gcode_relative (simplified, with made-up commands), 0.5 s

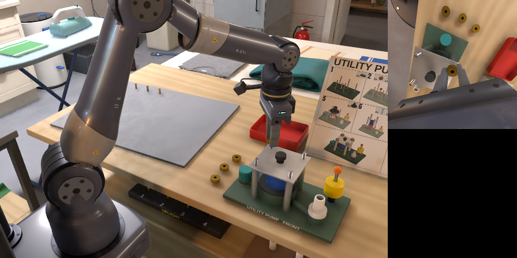R 458 -271 145, 0 0 -100, 79 61 0, 24. Base. Camera -275 -528 651, 70 47 -53, 54 -84 -4

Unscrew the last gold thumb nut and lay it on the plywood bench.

G91 G1 X20.2 Y17.4 Z27.8 A-0.1 B-0.1 C-34.8 S0.1
